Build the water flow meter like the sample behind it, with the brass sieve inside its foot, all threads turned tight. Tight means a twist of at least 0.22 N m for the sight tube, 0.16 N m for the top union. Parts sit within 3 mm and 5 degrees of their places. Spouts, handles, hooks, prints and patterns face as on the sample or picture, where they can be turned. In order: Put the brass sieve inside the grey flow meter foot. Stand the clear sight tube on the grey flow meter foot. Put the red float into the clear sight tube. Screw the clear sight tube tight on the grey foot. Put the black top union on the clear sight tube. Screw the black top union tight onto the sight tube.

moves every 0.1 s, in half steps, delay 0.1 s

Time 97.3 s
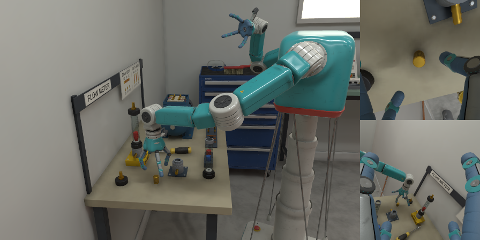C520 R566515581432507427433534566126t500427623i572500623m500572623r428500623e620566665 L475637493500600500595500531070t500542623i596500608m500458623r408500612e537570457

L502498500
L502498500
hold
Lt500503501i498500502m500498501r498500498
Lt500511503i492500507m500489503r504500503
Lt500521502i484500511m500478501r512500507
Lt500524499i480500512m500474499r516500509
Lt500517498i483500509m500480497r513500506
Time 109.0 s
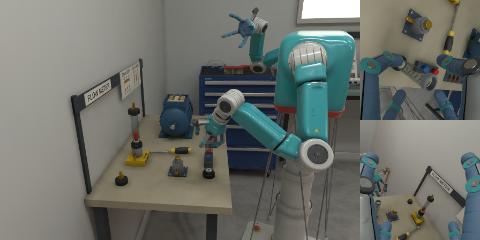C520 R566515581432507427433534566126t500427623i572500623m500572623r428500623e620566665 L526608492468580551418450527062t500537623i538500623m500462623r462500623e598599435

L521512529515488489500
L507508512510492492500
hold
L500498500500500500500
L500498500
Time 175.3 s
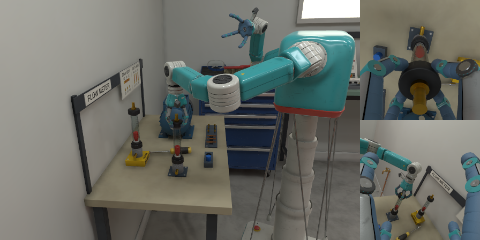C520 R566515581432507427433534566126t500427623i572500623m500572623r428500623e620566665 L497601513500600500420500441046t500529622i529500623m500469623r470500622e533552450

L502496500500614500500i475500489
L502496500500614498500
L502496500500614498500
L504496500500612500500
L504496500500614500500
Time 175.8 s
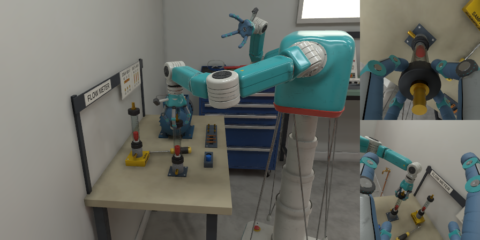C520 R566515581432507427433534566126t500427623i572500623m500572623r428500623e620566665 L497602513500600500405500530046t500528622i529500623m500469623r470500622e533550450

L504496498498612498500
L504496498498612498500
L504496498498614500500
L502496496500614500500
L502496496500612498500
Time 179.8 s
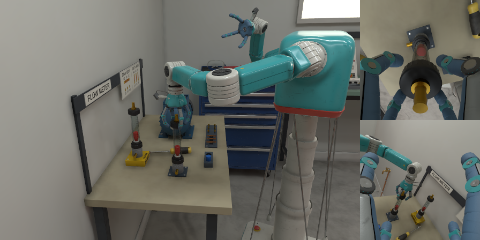C520 R566515581432507427433534566126t500427623i572500623m500572623r428500623e620566665 L497602513500600500456500590060t500537623i537500623m500463623r463500623e532548449

L502498500502388502500
L502496500500388500500
L502498498500388500500
L500498498500386502500
L502498498500386502500
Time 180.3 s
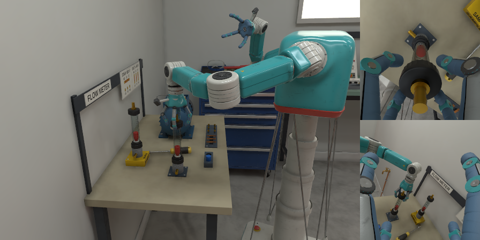C520 R566515581432507427433534566126t500427623i572500623m500572623r428500623e620566665 L497602513500600500400500508060t500537623i537500623m500463623r463500623e533550450

L502496500500388502500
L502496500500388502500
L502498500500388502500
L502498500500386500500
L502498500502390500500t500496500i496500500m500504500r504500500
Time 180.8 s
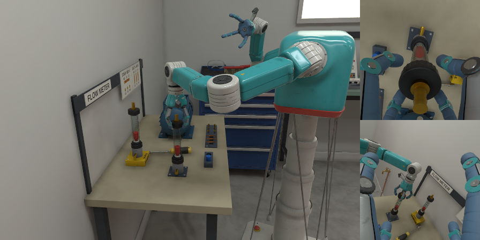C520 R566515581432507427433534566126t500427623i572500623m500572623r428500623e620566665 L497602513500600500443500418060t500537623i537500623m500463623r463500623e533553450

L502498498500400502500t500491500i490500500m500505500e504520504
L502498498500416502500t500496500i495500500r504500500
L500498500500450500500t500496500i495500500m500505500r504500500
L500496500500488500500t500497500i496500500m500505500r504500500
L500496500500530500500i499500500m500499500r504500500
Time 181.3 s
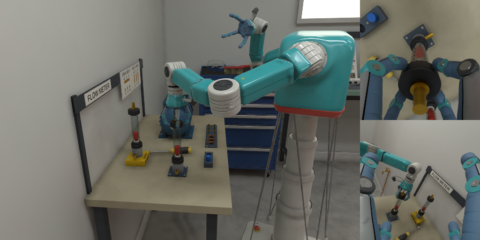C520 R566515581432507427433534566126t500427623i572500623m500572623r428500623e620566665 L497602513500600500509500400048t500530623i531500623m500469623r468500623e534557451

L502496500500566500500t500499500i498500500m500502500r501500500
L502498500500590500500t500493497i488500496m500512496r511500497
L502498500500606498500t500486494i478500491m500523491r520500492
L500496500500612498500t500481492i473500487m500527488r526500488
L500496500500614500500i474500488r525500489
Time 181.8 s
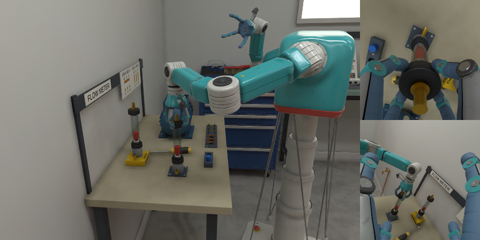C520 R566515581432507427433534566126t500427623i572500623m500572623r428500623e620566665 L497602513500600500433500426045t500528622i529500623m500470622r471500622e533554450

L502496498500612500500
L502496500500612498500t500483493
L502496500500612498500
L502496498500614500500
L502496498500614500500
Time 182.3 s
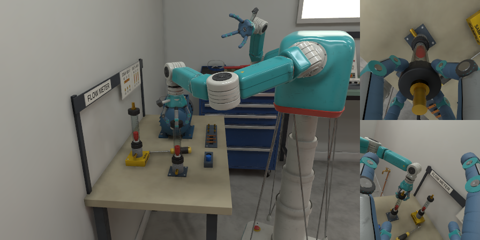C520 R566515581432507427433534566126t500427623i572500623m500572623r428500623e620566665 L497602513500600500400500509045t500528622i528500623m500470622r471500622e533551450

L502496498500614498500
L502496498498612498500
L502496498498612500500
L502496498500614500500
L502496498500614498500
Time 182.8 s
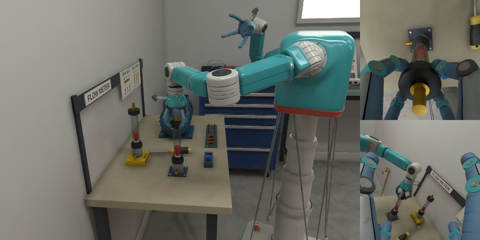C520 R566515582432507427433534566126t500427623i572500623m500572623r428500623e620566665 L497602513500600500468499595045t500528622i528500623m500471622r471500622e532548449

L502496498498612498500
L502496498498614500500
L502496496498612500500
L500496496498612498500
L500496498498612498500
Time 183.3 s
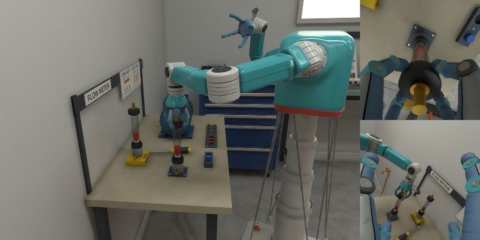C520 R566515582432507427433534566126t500427623i572500623m500572623r428500623e620566665 L497603513500600500566500576045t500528622i528500623m500471623r471500622e532546449

L500496498500614500500
L500496496500614500500
L500496498498612500500
L500496498498612500500
L500496498498610500500
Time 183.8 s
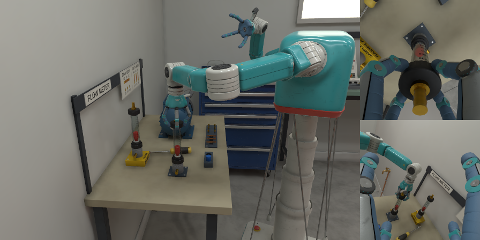C520 R566515582432507427433534566126t500427623i572500623m500572623r428500623e620566665 L497603513500600500600500491045t500528622i528500623m500471622r471500622e532544449

L500496498500600500500
L498496498500582500500
L500496498498552500500
L500496498
hold
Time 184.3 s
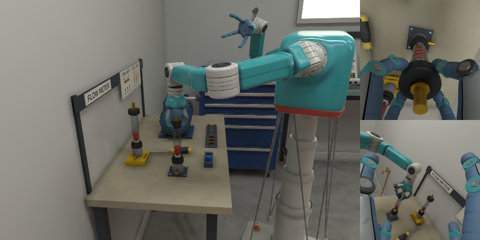C520 R566515582432507427433534566126t500427623i572500623m500572623r428500623e620566665 L497603513500600500573500432045t500529623i529500623m500471622r471500622e532543449

hold
Lt500491497i486500496m500513496r513500496
L500498498t500501500i499500500m500501500r501500500
Lt500501500i501500500m500499500r499500500
Lt500502500i502500500m500497500r497500500
Lt500502500i502500500m500496500r496500500
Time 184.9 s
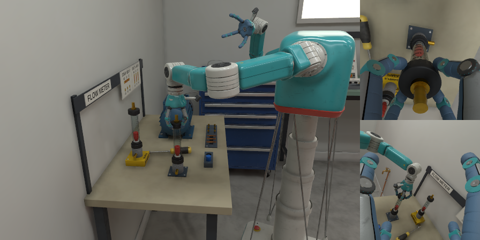C520 R566515581432507427433534566126t500427623i572500623m500572623r428500623e620566665 L497603513500600500573500431049t500532623i532500623m500470623r469500623e532543449

Lt500499500i499500500m500499500r499500500
L502488500t500508500i508500499m500492500r492500500
L502476500502500500500i510500499m500492500r492500500
L502458500502492504500
L504446498502484506500t500503500i504500500m500496500
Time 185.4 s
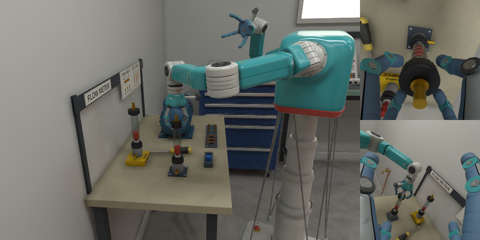C520 R566515581432507427433534566126t500427623i572500623m500572623r428500623e620566665 L497601513500600500571500430063t500538623i538500623m500462623r463500623e532542449

L514442497504476508500
L526442493504470508500t500501500
L547440486506466510500i499500500
L563438481507464512500
L567448479507466510500
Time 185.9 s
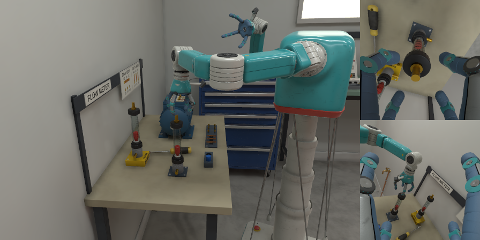C520 R566515582432507427433534566126t500427623i572500623m500572623r428500623e620566665 L504584511491600503587509451069t500541623i542500623m500459623r459500623e536532440

L563460481508468508500
L547476486506474506500
L530488491504480506500
L514494497502488502500
hold
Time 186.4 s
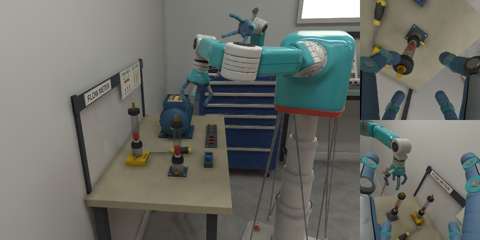C520 R566515581432507427433534566126t500427623i572500623m500572623r428500623e620566665 L516577507483598505595518474069t500541623i542500623m500459623r459500623e541527434

hold
hold
hold
L502498498
hold
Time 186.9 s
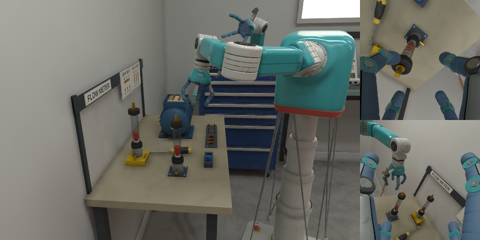C520 R566515581432507427433534566126t500427623i572500623m500572623r428500623e620566665 L516577507484599505595517475069t500541623i542500623m500459623r459500623e541527434

hold
hold
hold
hold
hold
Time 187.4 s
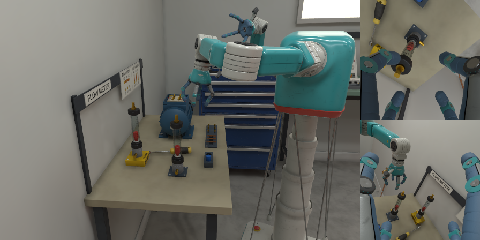C520 R566515581432507427433534566126t500427623i572500623m500572623r428500623e620566665 L516577507484599505595517475069t500541623i542500623m500459623r459500623e541527434

done
